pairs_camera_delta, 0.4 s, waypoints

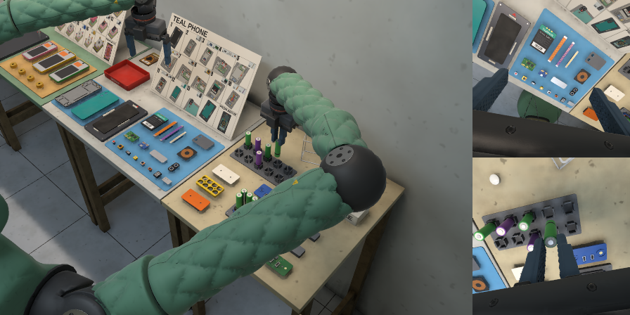R 126 -55 1395, 0 70 71, 74 48 -48, 17. L -262 -309 1416, 0 71 71, 93 26 -26, 110. Camera 1882, 0 -70 -71

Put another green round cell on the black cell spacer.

R: position x=-56 y=+68 z=-122 rotation rx=-0.3 ry=-0.1 rz=+0.0 grip=-6 | L: position x=+0 y=+0 z=+0 rotation rx=+0.0 ry=+0.0 rz=+0.0
